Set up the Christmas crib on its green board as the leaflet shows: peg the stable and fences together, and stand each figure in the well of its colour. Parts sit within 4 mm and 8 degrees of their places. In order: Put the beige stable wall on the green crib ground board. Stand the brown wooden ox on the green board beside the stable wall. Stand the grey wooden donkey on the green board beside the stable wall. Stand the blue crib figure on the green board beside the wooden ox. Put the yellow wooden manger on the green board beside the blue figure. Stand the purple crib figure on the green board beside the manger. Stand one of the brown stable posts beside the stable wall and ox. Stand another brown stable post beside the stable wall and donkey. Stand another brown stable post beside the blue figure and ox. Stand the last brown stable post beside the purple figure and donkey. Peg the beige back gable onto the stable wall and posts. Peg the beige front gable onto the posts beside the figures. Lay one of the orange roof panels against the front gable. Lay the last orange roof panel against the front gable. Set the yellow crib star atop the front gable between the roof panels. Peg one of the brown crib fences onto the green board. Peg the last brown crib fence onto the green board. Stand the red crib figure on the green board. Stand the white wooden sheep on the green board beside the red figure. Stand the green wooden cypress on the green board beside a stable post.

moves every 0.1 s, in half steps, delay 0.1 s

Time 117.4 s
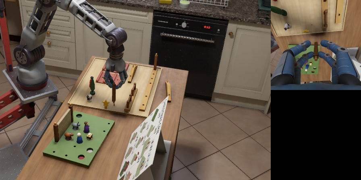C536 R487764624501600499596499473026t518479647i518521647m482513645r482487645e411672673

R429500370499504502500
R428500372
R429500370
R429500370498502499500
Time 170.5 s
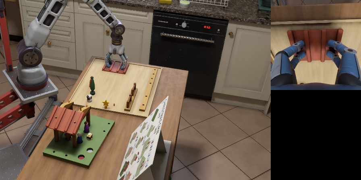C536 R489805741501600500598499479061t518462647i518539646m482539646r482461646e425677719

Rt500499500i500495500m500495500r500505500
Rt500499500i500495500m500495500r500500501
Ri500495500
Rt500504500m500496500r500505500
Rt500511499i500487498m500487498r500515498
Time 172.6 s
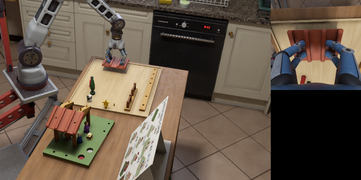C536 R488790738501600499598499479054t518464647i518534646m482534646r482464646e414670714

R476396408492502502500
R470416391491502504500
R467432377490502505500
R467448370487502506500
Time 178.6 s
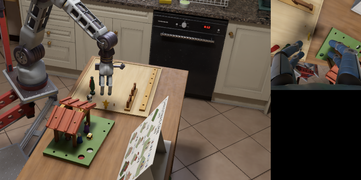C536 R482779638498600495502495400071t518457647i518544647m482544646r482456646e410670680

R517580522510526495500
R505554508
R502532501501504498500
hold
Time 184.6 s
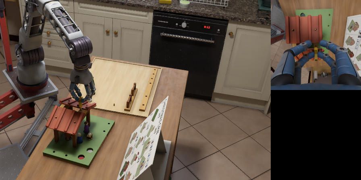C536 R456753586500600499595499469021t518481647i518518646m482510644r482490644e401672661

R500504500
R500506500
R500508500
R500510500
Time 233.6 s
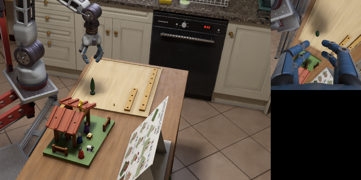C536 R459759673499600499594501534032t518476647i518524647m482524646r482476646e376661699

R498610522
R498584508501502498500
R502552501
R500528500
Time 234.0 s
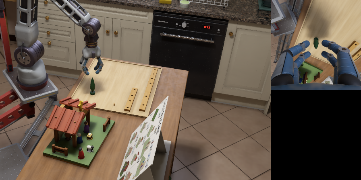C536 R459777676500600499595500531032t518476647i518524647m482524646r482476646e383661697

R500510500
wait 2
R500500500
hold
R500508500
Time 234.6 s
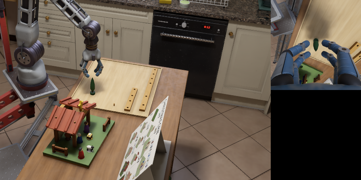C536 R459779676500600499595500531032t518476647i518524647m482524646r482476646e384661697

R500520500
R500536500
R500552500
R500560500
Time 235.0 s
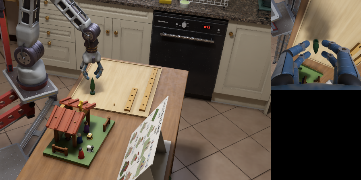C536 R459785676500600500595500531032t518476647i518524647m482524646r482476646e389662696

R500556500
R500542500
R500530500
R500516500
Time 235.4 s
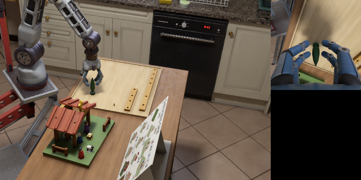C536 R459794676500600500595500532032t518476647i518524647m482524646r482476646e396664694

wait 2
R500500500
hold
Rm500497501r500504501
Rm500492498r500508498
Rr500508498
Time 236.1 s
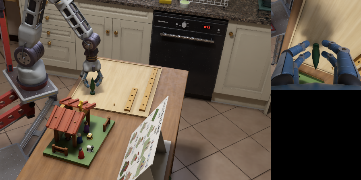C536 R459795676500600500595500532032t518476647i518524647m482523647r482477647e396664693

Rm500492498r500508498
Rm500493498r500508498
Rm500492497r500508497
hold
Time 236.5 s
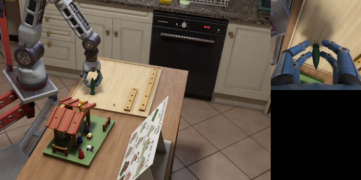C536 R459795676500600500595500532032t518476647i518524647m482518645r482482645e396664693

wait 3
R500492500
R499480497500502500500
R496464476500506500500
R491454450500514500500
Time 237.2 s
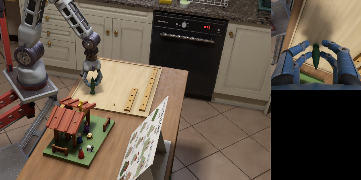C536 R458793675500600500595500531032t518476647i518524647m482518645r482482645e393663694

R484460411500528500500
R481476381500542500500
R479492361500552500500
R476498359497558501500
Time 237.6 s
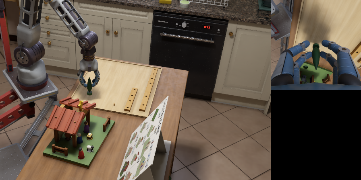C536 R455786656501600500600499509032t518476647i518524647m482518645r482482645e391663689

R475502361497554501500
R476504371497546501500
R482512398499534502500
R489520430497520501500
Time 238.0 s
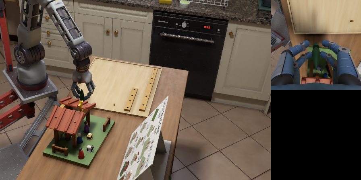C536 R450786629501600500597499475032t518476647i518524647m482518645r482482645e395666678

R494520464497508501500
R497516486
R501510498
hold
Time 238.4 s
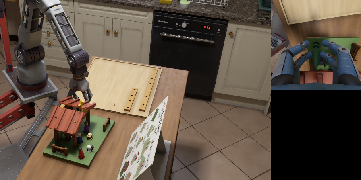C536 R448790623500600499595500469032t518476647i518524647m482518645r482482645e397667675

hold
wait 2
R500502500
hold
R500506500
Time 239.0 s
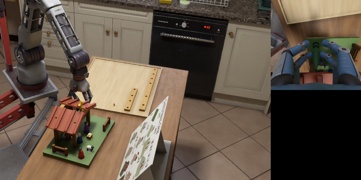C536 R449790623500600499595499469032t518476647i518524647m482518645r482482645e397667675

R500506500
R500508500
R500508500
R500510500
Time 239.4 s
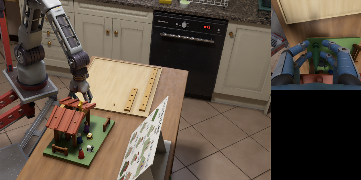C536 R449792623500600499595499469032t518476647i518524647m482518645r482482645e398667674

R500510500
R499510502
R500510500
R500510500
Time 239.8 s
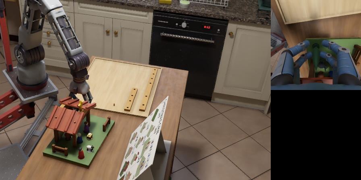C536 R449794623500600499595499469032t518476647i518524647m482518645r482482645e399668673

hold
hold
R500500500
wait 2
Rm500496499r500504499
R500498500m500499500r500501500
Rt500499500i500501500m500501500r500499500
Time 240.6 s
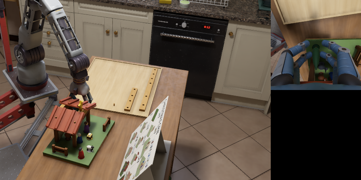C536 R449795623500600499595499469032t518476647i518524647m482518645r482482645e400668673

hold
Rt500498500i500502500m500501500r500499500
Rt500498500i500502500m500501500r500499500
R500494500t500495500i500505500m500505500r500495500
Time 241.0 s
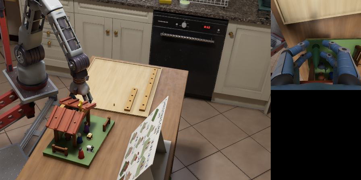C536 R449794623500600499595499469035t518475647i518525647m482520645r482480646e399668673

R500482500t500492500i500508500m500511501r500489501
R499458502t500490500i500510500m500514501r500485501
R499432502t500489500i500511500m500515501r500485501
R495400504t500489500i500512500m500514500r500486500
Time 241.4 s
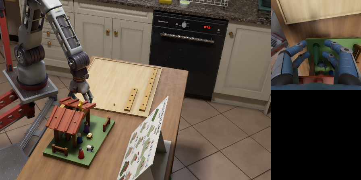C536 R449789623500600499595499469052t518466647i518533647m482531646r482469647e396666676

R493378508t500493500i500508500m500510500
R486368515r500494500
R480370525502500501500
R469376540
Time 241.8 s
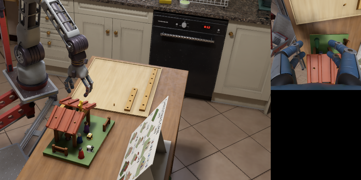C536 R446765625500600498595499469069t518457647i518542647m482542646r482458647e384662688

R457386551
R445412567
R437440577
R444470569
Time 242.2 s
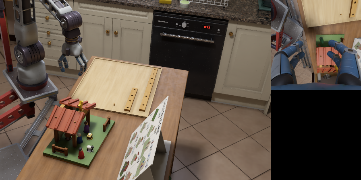C536 R437744637500600499595499469069t518457647i518543647m482542646r482457647e368661703

R455490550
R475506529
R488510516
hold
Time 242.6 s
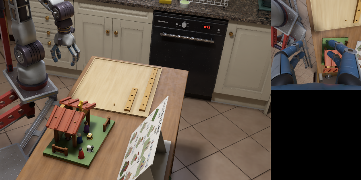C536 R429742646500600499595499469069t518457647i518543647m482542646r482457647e361662710

hold
hold
hold
hold
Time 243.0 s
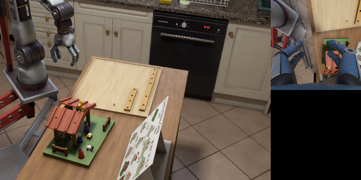C536 R429742646500600499595500469069t518457647i518543647m482542646r482457647e361662710

hold
hold
hold
hold
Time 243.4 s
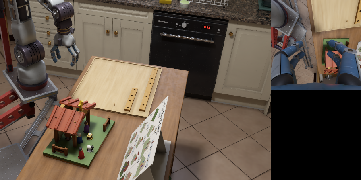C536 R429742646500600499595500469069t518457647i518543647m482542646r482457647e361662710

hold
hold
hold
hold
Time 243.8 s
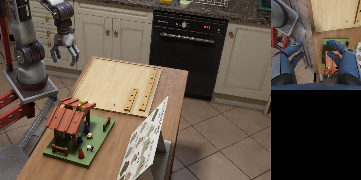C536 R429742646500600499595500469069t518457647i518543647m482542646r482457647e361662710

done
